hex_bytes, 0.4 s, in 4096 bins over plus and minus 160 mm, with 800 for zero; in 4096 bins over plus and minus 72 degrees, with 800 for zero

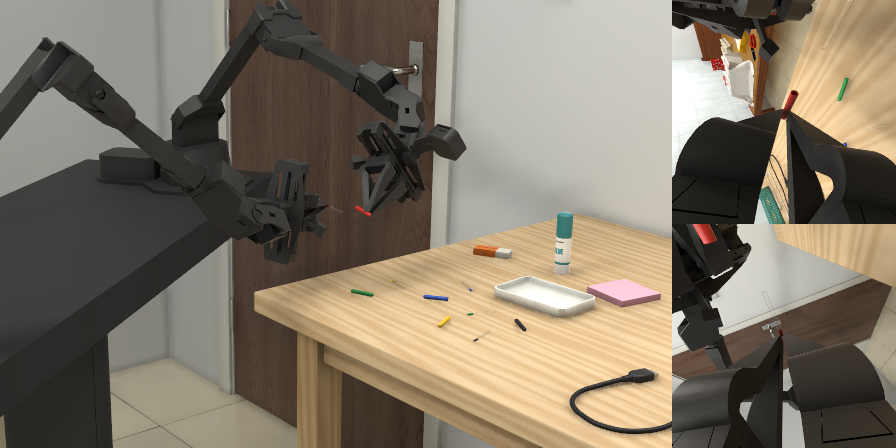R -21 434 1656, 48 11 87, -13 99 -5, 2. L 58 418 1590, -31 57 -76, 47 79 40, 5. Camera 548, 0 27 96, 100 -1 0

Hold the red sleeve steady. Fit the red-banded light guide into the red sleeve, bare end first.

83478A7FD84A82181EFFF82C7F280180A81B7E8FB9
